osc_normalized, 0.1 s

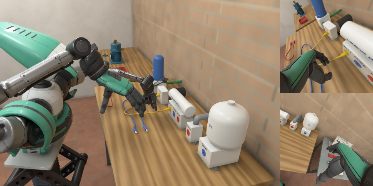R 386 -244 436, 0 0 -100, 100 0 0, 96, tips 15 -12 123, 21 106 124, 4 106 125, -13 107 122, -28 104 102. L 535 350 94, 26 -14 -95, 15 -97 19, 31, tips 16 -24 124, 23 -70 126, 6 -69 125, -10 -40 66, -21 -39 59. Base. Camera 438 -841 793, 1 89 -45, 100 -1 -1

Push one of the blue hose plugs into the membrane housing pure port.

[0.000, 0.000, 0.000, 0.000, 0.000, 0.000, -1.00, 0.000, 0.000, 0.000, 0.000, 0.000, 0.000, 0.000, 0.000, 0.000, 0.000, 0.000, 0.000, 0.000, 0.000, 0.000, -0.037, -0.048, 0.005, 0.034, 0.013, -0.176, 0.35, 0.000, 0.000, 0.000, 0.000, 0.000, 0.000, 0.000, 0.000, 0.000, 0.000, 0.000, 0.000, 0.000, 0.000, 0.000, 0.000, 0.000, 0.000]
